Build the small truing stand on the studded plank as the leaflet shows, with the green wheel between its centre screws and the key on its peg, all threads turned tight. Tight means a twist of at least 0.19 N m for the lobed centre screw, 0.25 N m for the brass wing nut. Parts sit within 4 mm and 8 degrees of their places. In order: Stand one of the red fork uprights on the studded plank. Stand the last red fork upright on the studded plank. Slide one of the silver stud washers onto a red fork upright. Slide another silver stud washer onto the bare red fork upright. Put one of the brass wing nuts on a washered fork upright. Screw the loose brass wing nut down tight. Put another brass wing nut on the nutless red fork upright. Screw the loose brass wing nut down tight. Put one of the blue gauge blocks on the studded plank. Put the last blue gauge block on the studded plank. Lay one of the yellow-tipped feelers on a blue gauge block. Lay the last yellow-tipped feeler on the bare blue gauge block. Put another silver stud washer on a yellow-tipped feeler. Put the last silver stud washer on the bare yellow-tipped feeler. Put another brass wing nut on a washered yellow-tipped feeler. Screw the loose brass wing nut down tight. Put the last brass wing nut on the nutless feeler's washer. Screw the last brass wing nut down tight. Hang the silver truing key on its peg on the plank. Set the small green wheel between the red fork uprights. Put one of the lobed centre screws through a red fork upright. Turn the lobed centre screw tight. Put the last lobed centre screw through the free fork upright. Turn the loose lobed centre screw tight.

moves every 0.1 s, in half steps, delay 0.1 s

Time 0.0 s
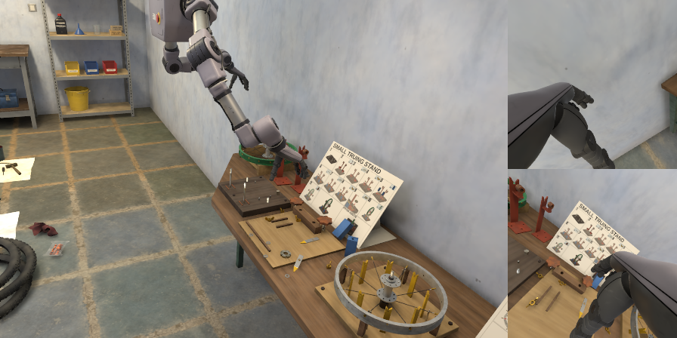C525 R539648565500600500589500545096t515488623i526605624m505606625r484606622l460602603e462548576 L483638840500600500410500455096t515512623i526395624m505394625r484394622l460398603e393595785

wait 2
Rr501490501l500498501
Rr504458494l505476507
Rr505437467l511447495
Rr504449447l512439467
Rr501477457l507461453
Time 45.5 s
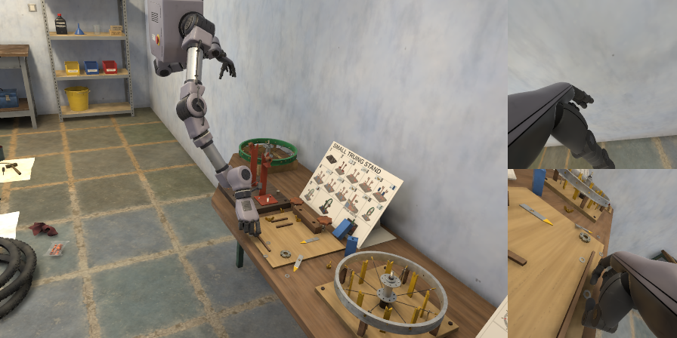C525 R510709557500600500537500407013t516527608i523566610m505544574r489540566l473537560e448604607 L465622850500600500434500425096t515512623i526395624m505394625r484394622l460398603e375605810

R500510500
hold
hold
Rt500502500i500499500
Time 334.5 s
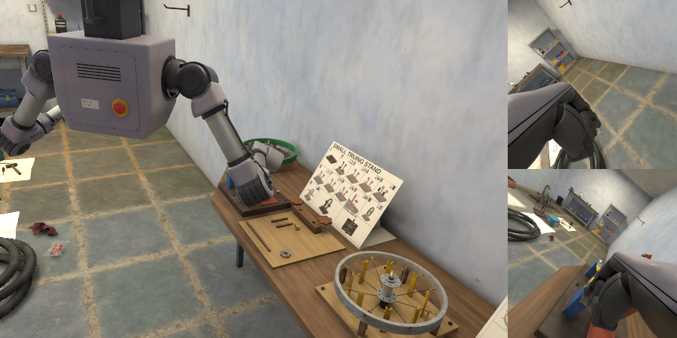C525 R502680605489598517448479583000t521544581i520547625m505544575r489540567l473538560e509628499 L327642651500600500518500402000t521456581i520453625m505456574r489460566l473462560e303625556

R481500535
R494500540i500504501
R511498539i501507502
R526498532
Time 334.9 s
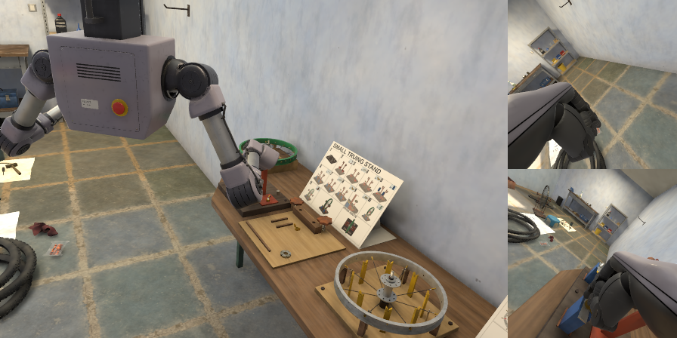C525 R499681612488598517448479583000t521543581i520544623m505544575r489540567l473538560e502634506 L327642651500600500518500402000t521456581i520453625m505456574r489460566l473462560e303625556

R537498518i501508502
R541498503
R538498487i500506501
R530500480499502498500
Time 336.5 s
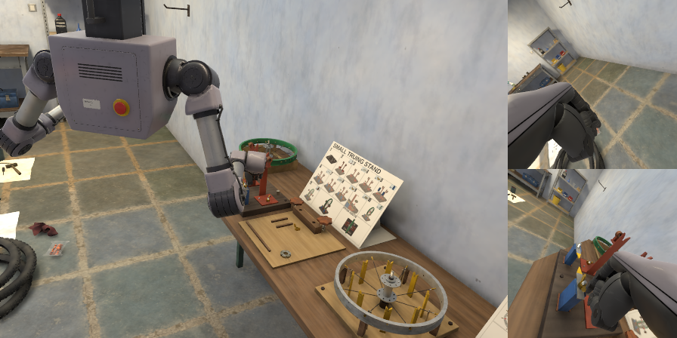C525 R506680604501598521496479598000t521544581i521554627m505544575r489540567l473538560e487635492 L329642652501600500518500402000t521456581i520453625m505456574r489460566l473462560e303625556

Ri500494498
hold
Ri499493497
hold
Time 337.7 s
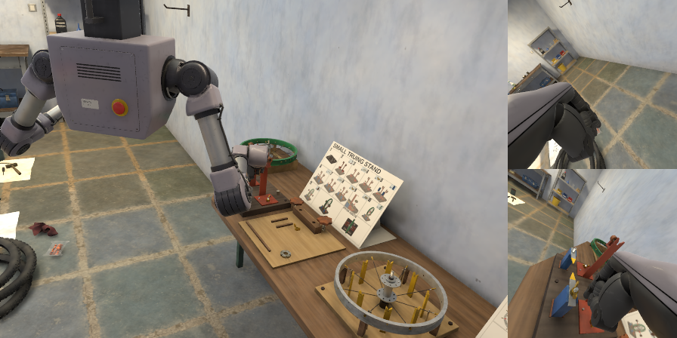C525 R507674606499598521496479598000t521543581i520543623m505544575r489540567l473538560e493634493 L327642651500600500518500402000t521456581i520453625m505456574r489460566l473462560e302625556

hold
hold
hold
Rt500501502i500505502
Rt500500516i502519505
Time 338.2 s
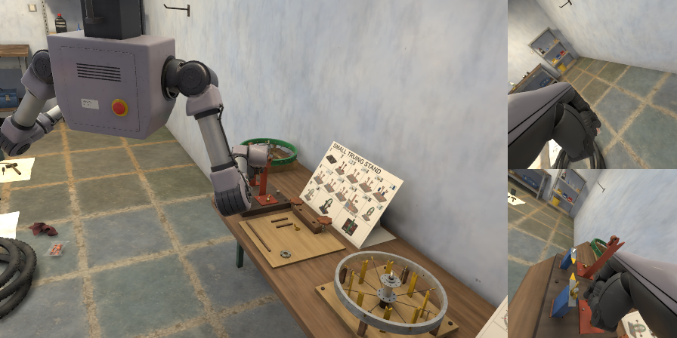C525 R507674606499598521496479598000t521543581i520543623m505544575r489540567l473538560e494634493 L327642651500600500518500402000t521456581i520453625m505456574r489460566l473462560e303625556

Rt497483537i503536506
Rt495454540i505551501
Rt496450526
Rt498462507i503529495
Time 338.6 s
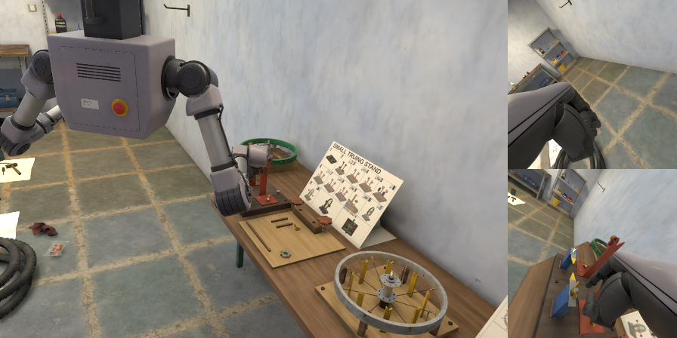C525 R507674606499598521496479598033t517516623i524585629m505544575r489540567l473538560e494634493 L327642651500600500518500402000t521456581i520453625m505456574r489460566l473462560e303625556

Rt499482498
hold
hold
hold
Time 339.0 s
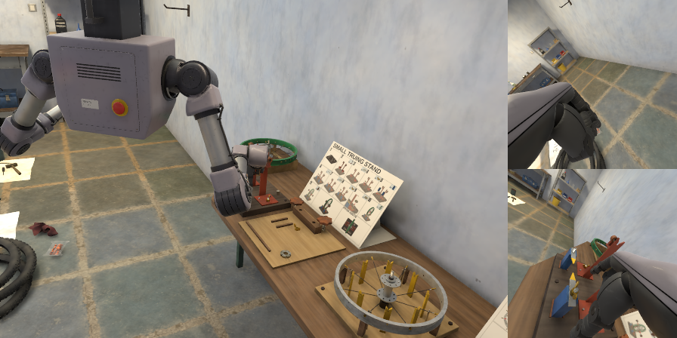C525 R507674606499598521496479598069t515489623i526602626m505544575r489540567l473538560e494634493 L327642651500600500518500402000t521456581i520453625m505456574r489460566l473462560e303625556

Rt500499500
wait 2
R520504476498482501500t500507502i500499500
R539510451496462500500t500510501i500497500
R558514429495448498500t500512501i500494500
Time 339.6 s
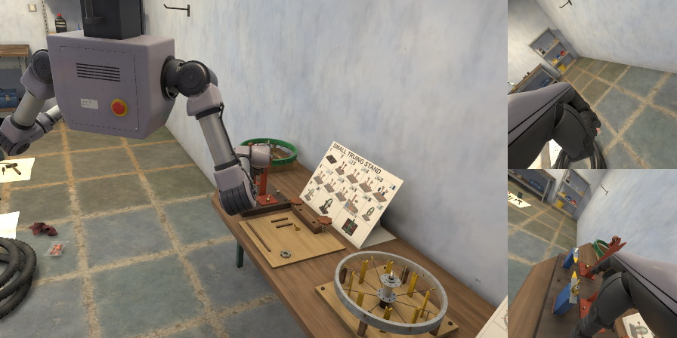C525 R510675601497598519484481597063t515493624i525598627m505544575r489540567l473538560e506626489 L327642652500600500518500402000t521456581i520453625m505456574r489460566l473462560e302624556

R560516424495442498500t500511499i500494499
R556514426493442499500t500511494i500495499
R556512430493446499500t500511489i500494497
R556512430495446498500t500511485i500492493
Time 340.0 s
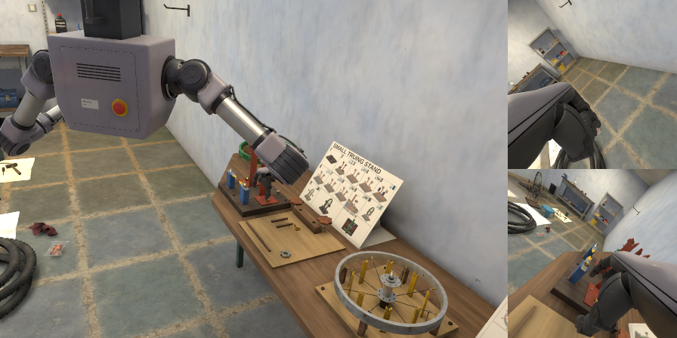C525 R520678588493599513451485586046t516507621i525592626m505544575r489540567l473538560e530602487 L327642651500600500518500402000t521456581i520453625m505456574r489460566l473462560e302624556

R558514425494442496500t500510490i500490489
R559512422494440496500t500510494i500491486
R557512423495440498500t500510498i500491490
R558512421497438497500t500510499i499491495
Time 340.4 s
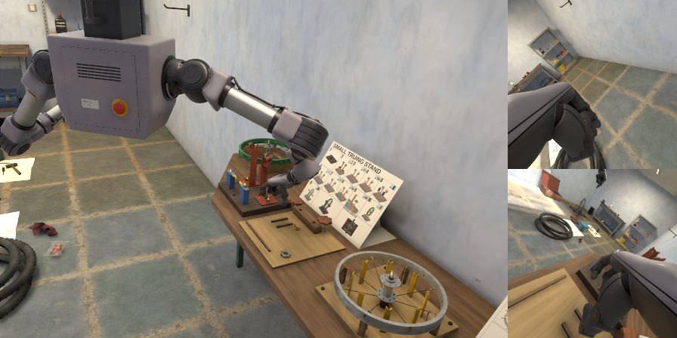C525 R532681573492599507422490561026t516520609i524578612m505544575r489540567l473538560e542585495 L327642652500600500518500402000t521456581i520453625m505456574r489460566l473462560e302625556

R560514420496436495500t500509500i499490499
R558516421495438494500i499489500
R556516420497440493500t500496500i500499500r500500499
R559516418497438493500t501501498i500496497m500500498r500500498l500500498
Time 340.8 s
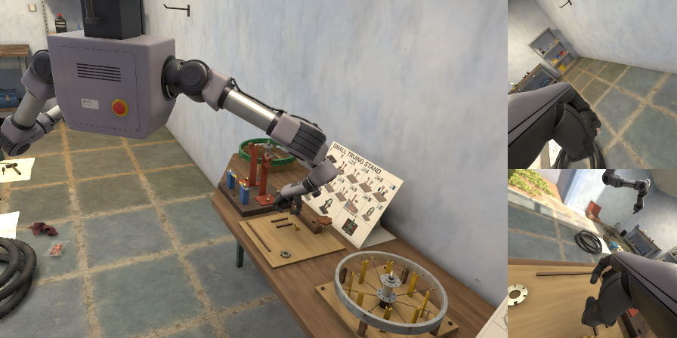C525 R543684556494600502403494523010t516530608i523566610m505544575r489540567l473538560e541588497 L327642651500600500518500402000t521456581i520453625m505456574r489460566l473462560e302625556

R560516420498438492500t500494500i500498500m500500499r500500499l500499500
R552516426498444492500t500499501i500496501m500500501
R548514432499450494500t500502501i500497502m500500501r500500501l500500501
R534508454498464496500t500504500
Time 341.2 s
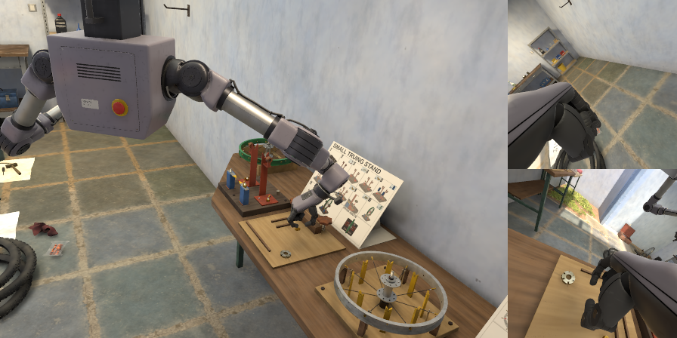C525 R556688539499600501402499479013t516526609i522564610m505544574r489540565l473537559e539593497 L327642651500600500518500402000t521456581i520453625m505456574r489460566l473462560e302625556

R516504477t500505500
Rt500505498i500494497m500500499r500500499l500500499
Rt500498500i500500499r500500499l500500499
Rt499500500i500501500m500499500r500500501l500500501
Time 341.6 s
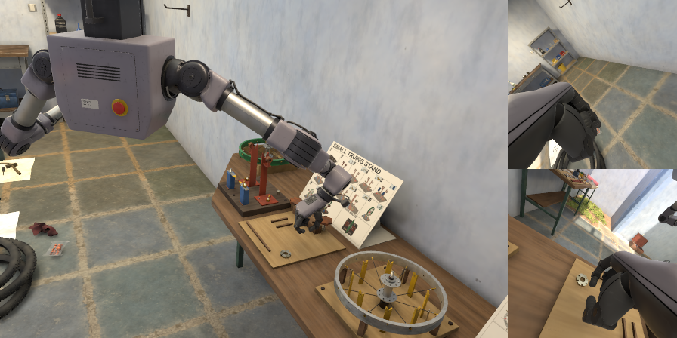C525 R558688536499600500404500471005t516531608i522559608m505544574r489540565l473538559e539594497 L327642651500600500518500402000t521456581i520453625m505456574r489460566l473462560e303625556

Rm500500501r500500501l500500501 B505502500
Rt500501500 B517507500
R500500504 B532512500
B545516500
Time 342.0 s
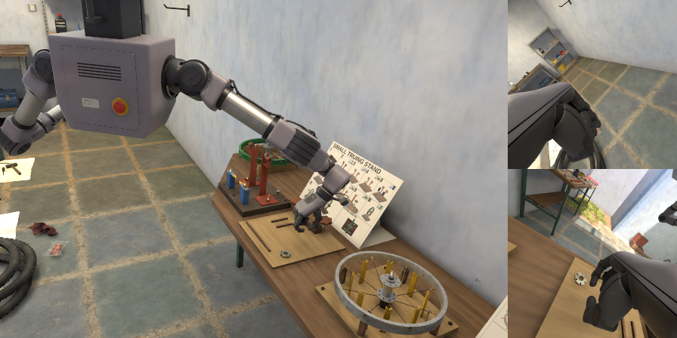C525 R557688542500600500404500471007t515530608i522562609m505544575r489540566l473538560e538594503 L326642657500600500518500402000t521456581i520453625m505456574r489460566l473462560e301625563

B553519501
B557520501
B554519500
B546516500
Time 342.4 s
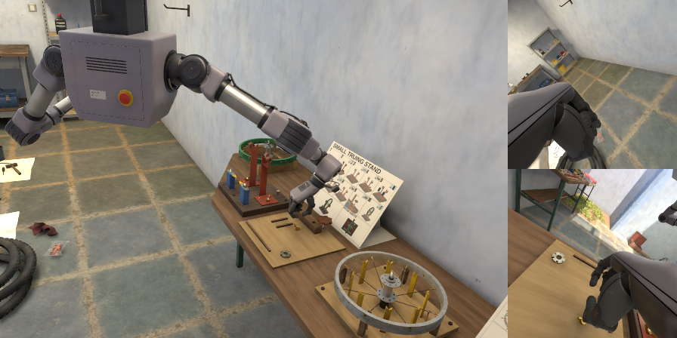C525 R554688567500600500404500471007t516530608i522562609m505544575r489540566l473538560e534594527 L323642681500600500518500402000t521456581i520453625m505456574r489460566l473462560e298625586

B533512500
B518506500
hold
hold
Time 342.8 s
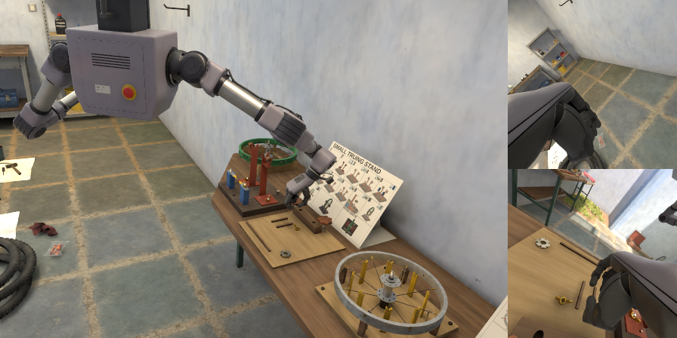C525 R552688577500600500404500471007t516530608i522562609m505544575r489540566l473538560e533594537 L321642692500600500518500402000t521456581i520453625m505456574r489460566l473462560e297625596

hold
hold
hold
hold
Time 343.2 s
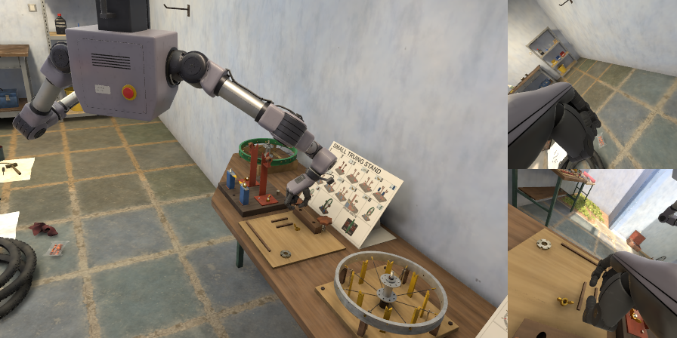C525 R553688576500600500404500471007t516530608i522562609m505544575r489540566l473538560e533594536 L322642691500600500518500402000t521456581i520453625m505456574r489460566l473462560e297625595

R500504500
R500524500
R499548498
R499560498
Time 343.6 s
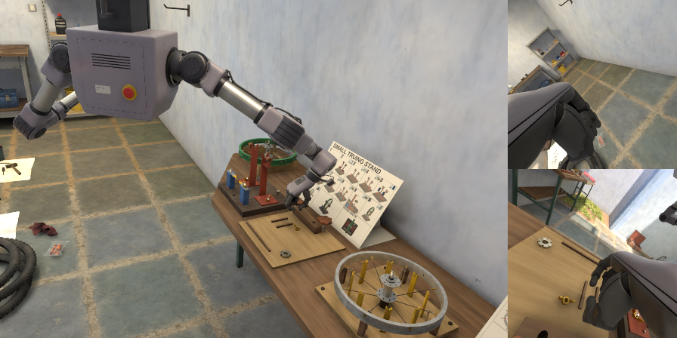C525 R553693576499600500404499471007t516530608i522562609m505544575r489540566l473538560e530601538 L322642691500600500518500402000t521456581i520453625m505456574r489460566l473462560e297625596

R499558498
R500538500
hold
hold
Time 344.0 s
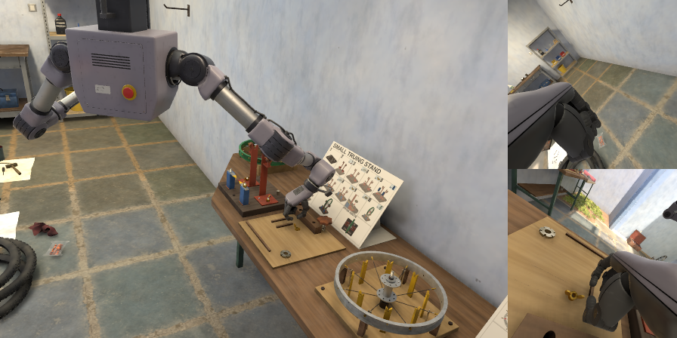C525 R552701576499600500404499471007t516530608i522562609m505544575r489540566l473538560e525610542 L321642691500600500518500402000t521456581i520453625m505456574r489460566l473462560e297625596

hold
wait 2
R501500497
hold
hold
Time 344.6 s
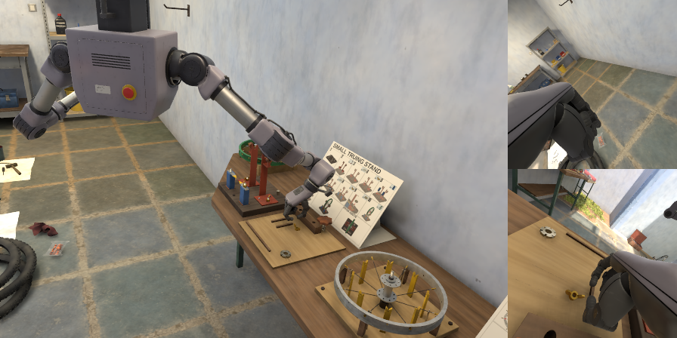C525 R553701575500600500404500471007t516530608i522562609m505544575r489540566l473538560e525609542 L322642691500600500518500402000t521456581i520453625m505456574r489460566l473462560e297625596

hold
R502516499
R504530498
R500532500
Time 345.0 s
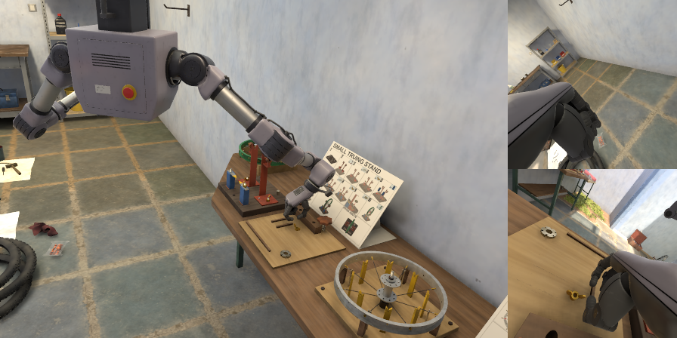C525 R553702575500600500404500471007t516530608i522562609m505544575r489540566l473538560e525610542 L322642691500600500518500402000t521456581i520453625m505456574r489460566l473462560e297625596

R500522500
R500514500
R500510500
hold
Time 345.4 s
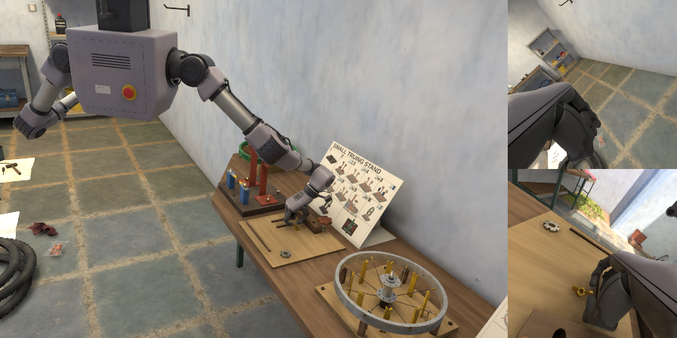C525 R553707575499600500404499471007t516530608i522562609m505544575r489540566l473538560e522615547 L322642691500600500518500402000t521456581i520453625m505456574r489460566l473462560e297625596

hold
hold
Rt500503500i500497500
Rt500505500i500495500
hold
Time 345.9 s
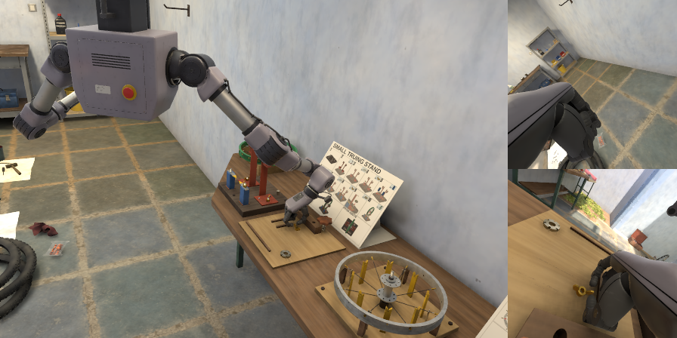C525 R553708575500600500404500471005t516532608i522561609m505544575r489540566l473538560e522615547 L322642691500600500518500402000t521456581i520453625m505456574r489460566l473462560e297625596

Rt500503500i500495500
Rt500502500i500495500
Rt500502500i500495500
Rt500503500i500495500
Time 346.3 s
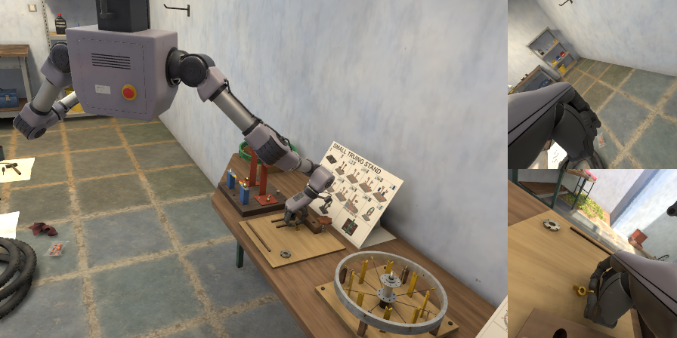C525 R553708575500600500404500471000t516536608i522554610m505544575r489540566l473538560e522615547 L322642691500600500518500402000t521456581i520453625m505456574r489460566l473462560e297625596

Rt500504500
Rt500499500i500499500
Rt501502498i500497497m500500499r500500499l500500499
Rt501505497i500494496m500500497r500500497l500500497
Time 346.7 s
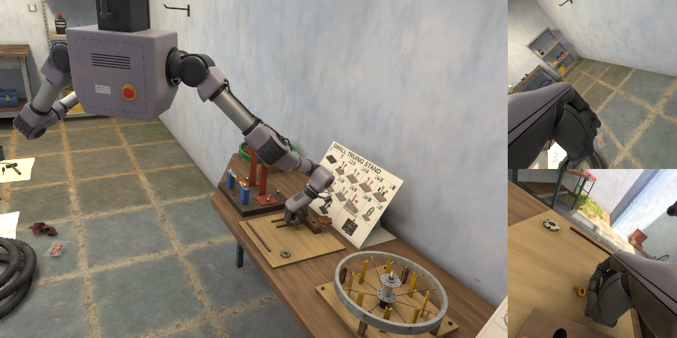C525 R553708575500600500404500471000t515537609i521552610m505544575r489540566l473538560e522615547 L322642691500600500518500402000t521456581i520453625m505456574r489460566l473462560e297625596

Rt501508496i499493495
R500496500m500500497r500500497
R500488500t501508497m500500497r500500497l500500498
R502476499i499493496m500500497l500500498
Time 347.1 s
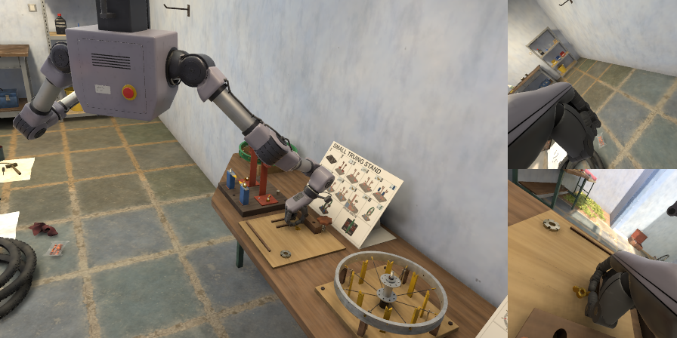C525 R553707575500600500404500471000t515538608i521551609m505544571r489540563l473538557e522614546 L321642691500600500518500402000t521456581i520453625m505456574r489460566l473462560e297625596

R502464499m500500497r500500497l500500498
R500464500m500500497r500500497l500500498
R500480500
Rm500500497r500501497l500501498
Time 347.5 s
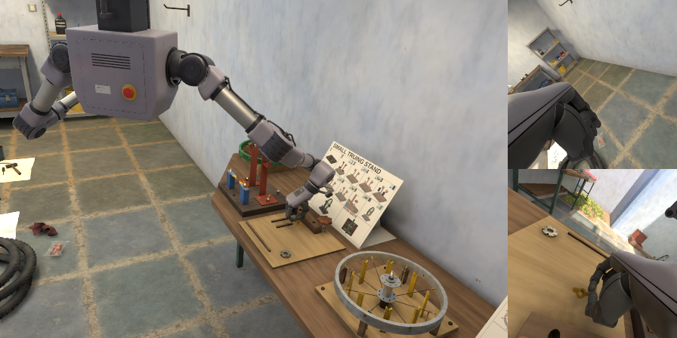C525 R553701575500600500404500471000t515538608i521551609m505544568r489540559l473538555e525610542 L322642691500600500518500402000t521456581i520453625m505456574r489460566l473462560e297624596

hold
Rm500500497l500501498
R485496500m500501498r500501499
R458492504
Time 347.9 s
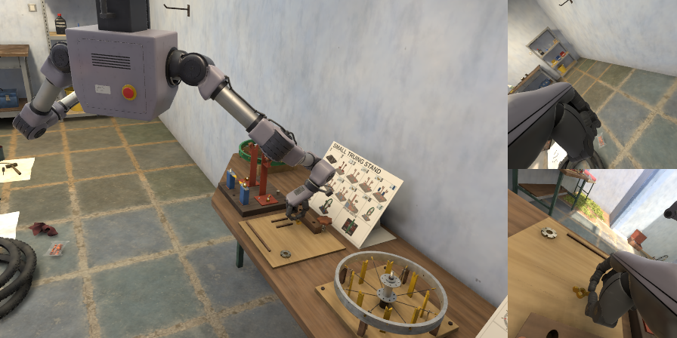C525 R553701575500600500404500471000t515538608i521551609m505544564r488541557l473539552e526608541 L322642691500600500518500402000t521456581i520453625m505456574r489460566l473462560e297625596

R426486506m500501499r500502499l500501499
R404482507
R393478507500506500500
R389478507500518500500
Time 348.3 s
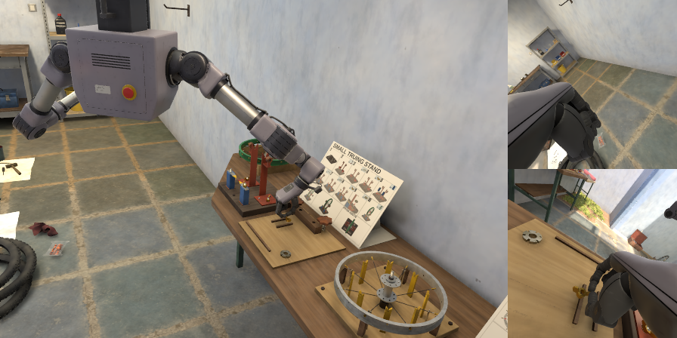C525 R537698576500600500404500471000t515538608i521551609m505545563r488543556l472540551e528600530 L322642691500600500518500402000t521456581i520453625m505456574r489460566l473462560e297625596

R391478508499534503500
R395480506500548504500
R397478510500556504500
R398478514499560503500
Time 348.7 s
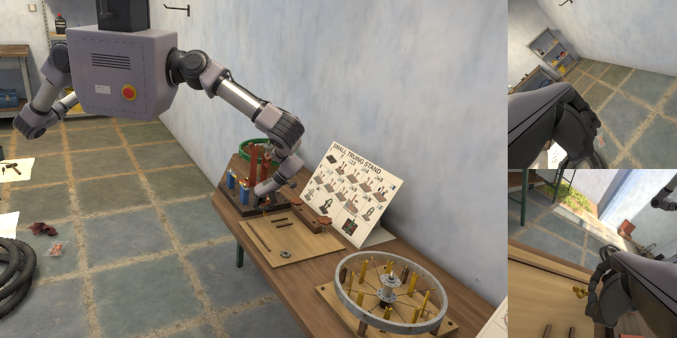C525 R515693578500600499400500496000t515538608i521551609m505545563r488543555l472540551e532587526 L322642691500600500518500402000t521456581i520453625m505456574r489460566l473462560e297625596

R403478524499560503500
R407478538500560504500
R421476558500558504500
R438474577502560504500
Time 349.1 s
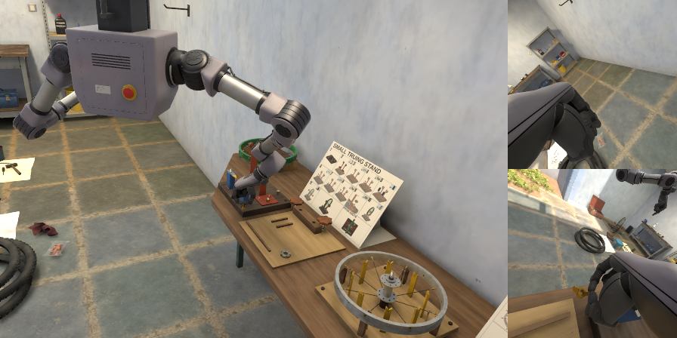C525 R496689583498600498407499537000t515538608i521551609m505545563r488543555l472540551e530585520 L322642691500600500518500402000t521456581i520453625m505456574r489460566l473462560e297625596

R463474592502560504500
R481476599502558504500
R495480604501558502500
R499480604501560502500
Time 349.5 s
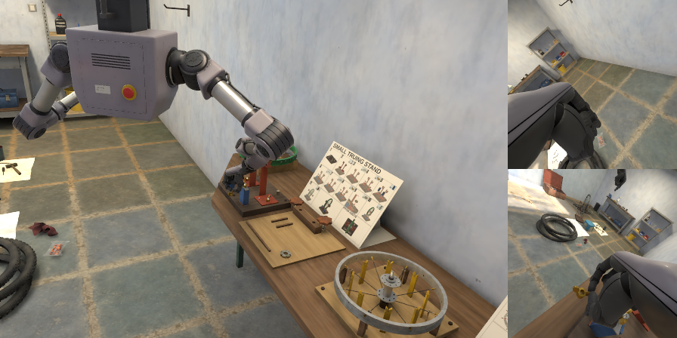C525 R489684599495600499426497568000t515538608i521551609m505545563r488543555l472540551e519598514 L322642691500600500518500402000t521456581i520453625m505456574r489460566l473462560e297625596

R503480607503560501500
R504480604502560499500
R504480604500560500500
R502480605501560502500
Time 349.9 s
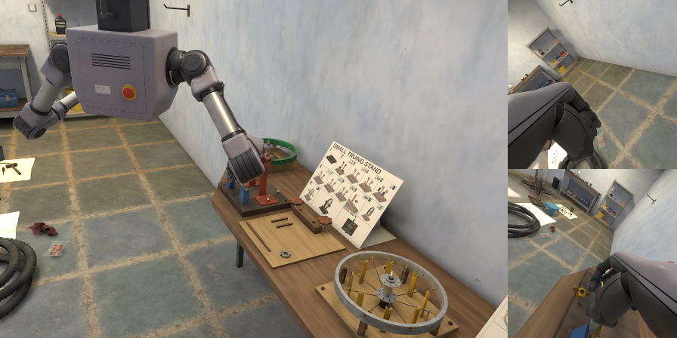C525 R489680620493600502460496592000t515538608i521551609m505545563r488543555l472540551e499621518 L322642691500600500518500402000t521456581i520453625m505456574r489460566l473462560e297625596

R502482600503556501500
R502484585502548499500
R502492561501534497500
R503506530499518498500
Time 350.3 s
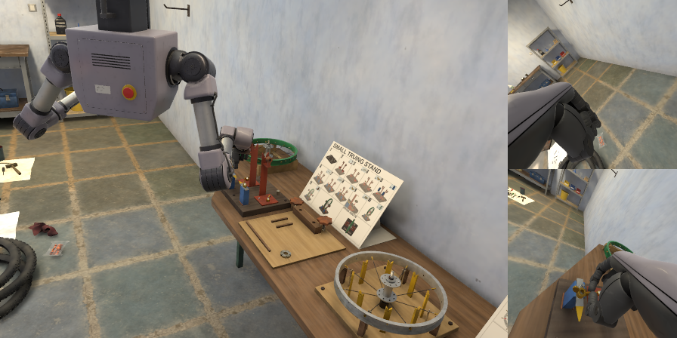C525 R489676642493600506501494600000t515538608i521551609m505545563r488543555l472540551e472640538 L321642691500600500518500402000t521456581i520453625m505456574r489460566l473462560e297625596

R503512507499506498500
R502508499
hold
hold
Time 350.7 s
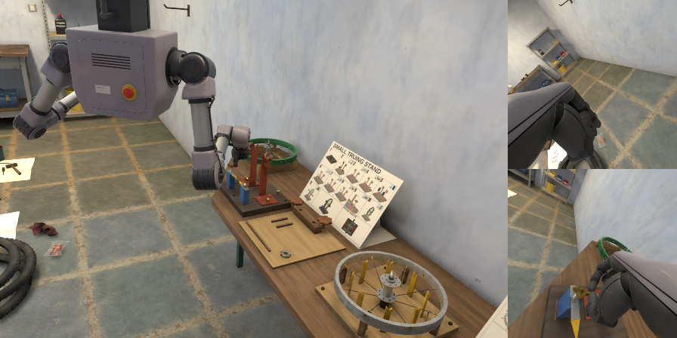C525 R490677644494600506506494600000t515538608i521551609m505545563r488543555l472540551e469641540 L322642691500600500518500402000t521456581i520453625m505456574r489460566l473462560e297625596

hold
R500504500
R499508503
hold
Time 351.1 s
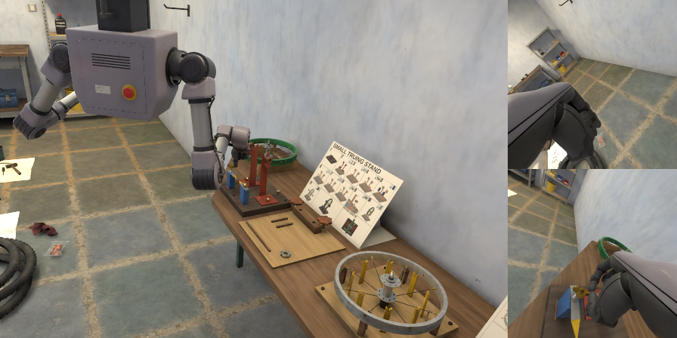C525 R490678644494600506506494600000t515538608i521551609m505545563r488543555l472540551e469641540 L322642691500600500518500402000t521456581i520453625m505456574r489460566l473462560e297625596

R499504503
hold
R500504500
R500504500
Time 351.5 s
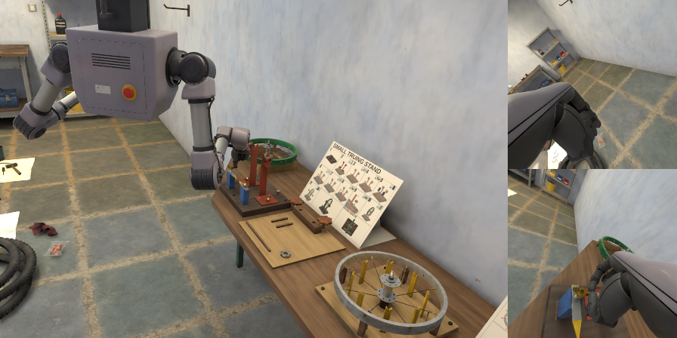C525 R489679644494600506506494600000t515538608i521551609m505545563r488543555l472540551e469641540 L322642691500600500518500402000t521456581i520453625m505456574r489460566l473462560e297625596

R500504500
R500506500
R500506500
hold
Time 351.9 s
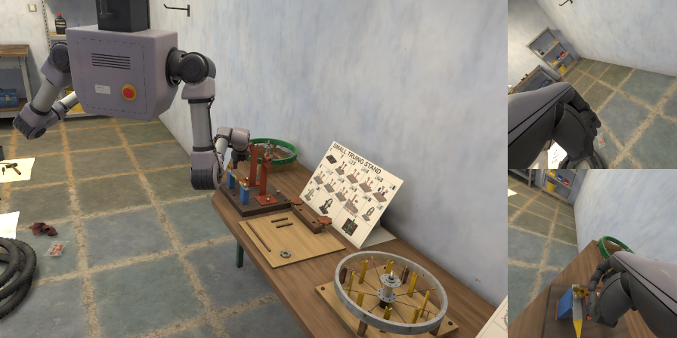C525 R489680644494600506506494600000t515538608i521551609m505545563r488543555l472540551e468641540 L322642691500600500518500402000t521456581i520453625m505456574r489460566l473462560e297625596

R500502500
hold
hold
R500504500t502510495i499491494r500500501
R500508500
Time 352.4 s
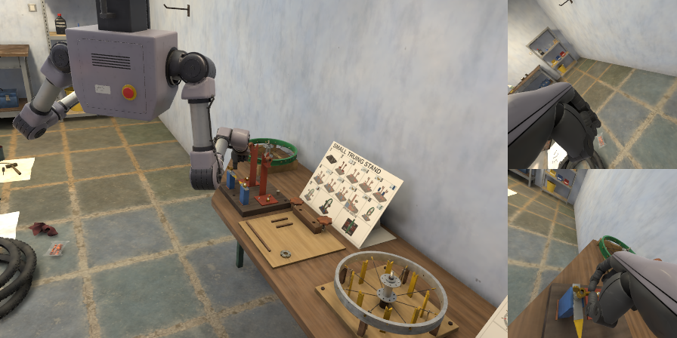C525 R489680644494600506506494600000t515538608i521551609m505545563r488543555l472540551e468641540 L322642691500600500518500402000t521456581i520453625m505456574r489460566l473462560e297625596

R500508500t501503498i500497498r500499500
Rt500499500i500501500r500500499
hold
Rt500499500i500501500
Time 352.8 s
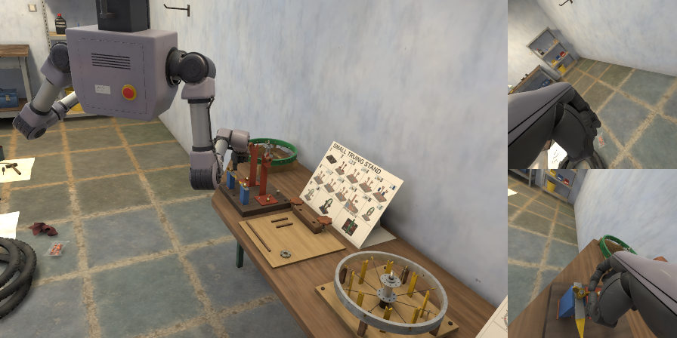C525 R489681644494600506506494600000t515538608i521551609m505545563r488543556l472540551e468641540 L321642691500600500518500402000t521456581i520453625m505456574r489460566l473462560e297625596

Rt500499500i500501500
Rt500497500i500503500
Rt500492501i501509500m500499503r500499503l500499502
Rt500494500i501508500m500499506r500499505l500499504
Rt500497500r500499505l500498506
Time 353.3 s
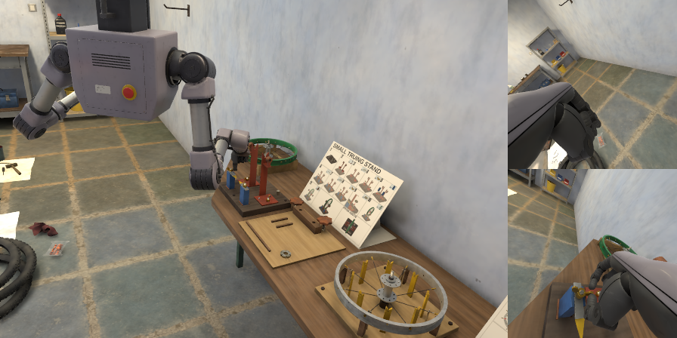C525 R489681644494600506506494600004t515532609i522558610m505544564r488543557l473539552e468641540 L322642691500600500518500402000t521456581i520453625m505456574r489460566l473462560e297625596

Rt500501500m500500506r500499505l500499505
Rm500500506r500499505l500499504
R500498500r500499504
R500490500r500499503l500500502
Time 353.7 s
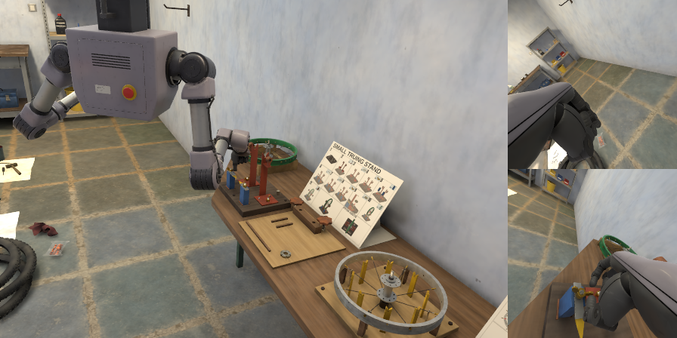C525 R489681644494600506506494600006t515531609i522561610m505544573r489541564l473537558e468641540 L322642691500600500518500402000t521456581i520453625m505456574r489460566l473462560e297625596

R500480500r500499502
R500466500
R500460500
R500470500
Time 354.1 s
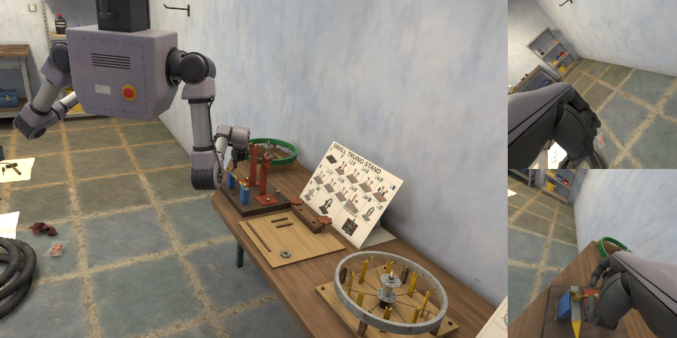C525 R489676644494600506506494600006t515531609i522561610m505544574r489540566l473538560e469641540 L322642691500600500518500402000t521456581i520453625m505456574r489460566l473462560e297625596

hold
hold
hold
Rt504502501i500504502m500500502
Rt524514502i502519509m500499515r500499507l500500501
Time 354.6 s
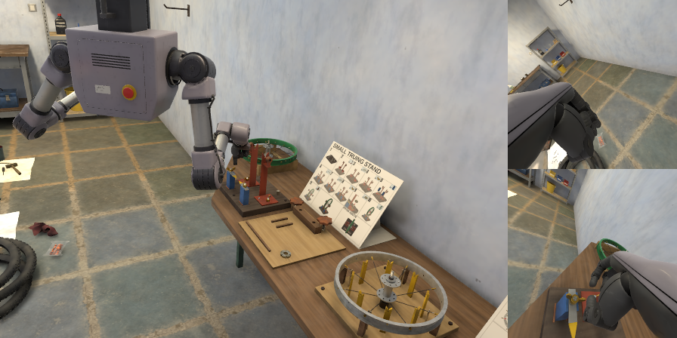C525 R489674644494600506506494600006t515531609i522561610m505544574r489540566l473538560e470641541 L322642691500600500518500402000t521456581i520453625m505456574r489460566l473462560e297625596

Rt541531495i505553506m500529546r500508533l501499513
Rt543546481i507568492m500581544r497550553l496522539
Rt523554468i506555483m500602514r492594532l487565537
Rt497545470i503527484m500577486r491595497l483581512
